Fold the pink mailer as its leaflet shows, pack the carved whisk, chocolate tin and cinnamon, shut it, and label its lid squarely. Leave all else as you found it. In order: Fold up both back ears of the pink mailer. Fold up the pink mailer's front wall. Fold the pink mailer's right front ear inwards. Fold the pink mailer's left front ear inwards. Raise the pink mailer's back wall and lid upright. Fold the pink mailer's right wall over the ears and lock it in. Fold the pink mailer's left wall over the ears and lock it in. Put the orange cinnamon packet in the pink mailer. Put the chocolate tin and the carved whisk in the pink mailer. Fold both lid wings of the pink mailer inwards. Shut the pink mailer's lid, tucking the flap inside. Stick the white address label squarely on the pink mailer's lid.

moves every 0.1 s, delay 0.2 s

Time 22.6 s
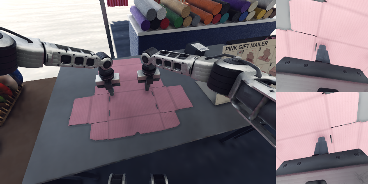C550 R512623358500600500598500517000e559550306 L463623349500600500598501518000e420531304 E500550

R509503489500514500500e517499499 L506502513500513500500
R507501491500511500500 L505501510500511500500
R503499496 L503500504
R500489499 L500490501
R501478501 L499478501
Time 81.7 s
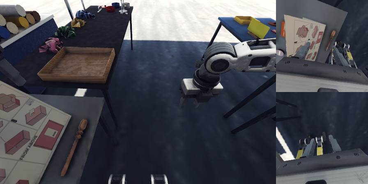C550 R550594312500600500600500505045e612516282 L410554303500600500600500501075e372519245 E500550

L468497495502502503500
L452496493503503504500
L444494491504504504500
L448495491503503504500
L457496493502502504500
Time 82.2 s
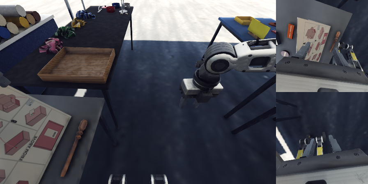C550 R550594312500600500600500505045e612516282 L398553301496600503600504498075e371524239 E500550

Re499500500 L461497494502502504500e500507485
L455498493503503503500e500506481
L446501491503504502500
L441505490504504500500
L440510489504504498500
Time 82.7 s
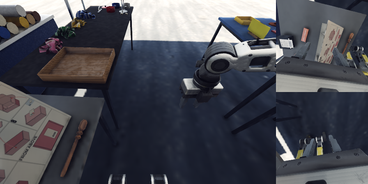C550 R550594312500600500600500505045e612516283 L373550297491599508599510494075e370531229 E500550

L446521490504504497500
L455534491503504498500
L466548492502503498500e503510487
L477556493502503498500e504513486
L484560495503502497500e504511487
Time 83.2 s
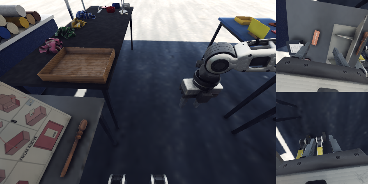C550 R550594312500600500600500505045e612516283 L344559291495599515599507487075e372534221 E500550

L486560495502502497500e503507491
L486560495502502497500e502505496
L486560495502502497500e500505503
L487552495502501498500e499502506
L490542496502501498500
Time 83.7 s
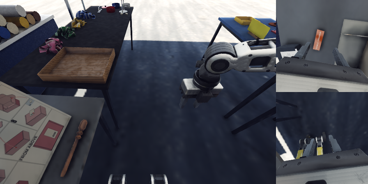C550 R550594312500600500600500505045e612516283 L334590287501598518598502482075e373539217 E500550

L494526498
hold
hold
hold
L500515502500501500500
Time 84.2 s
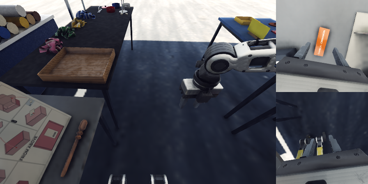C550 R550594312500600500600500505045e612516283 L330609285504598521598500481075e372539220 E500550

L500530504500501500497e497492515
L499534504500501500500e496486522
L499530502500501500497e496485526
L499525501e498486527
L500521500500500500497
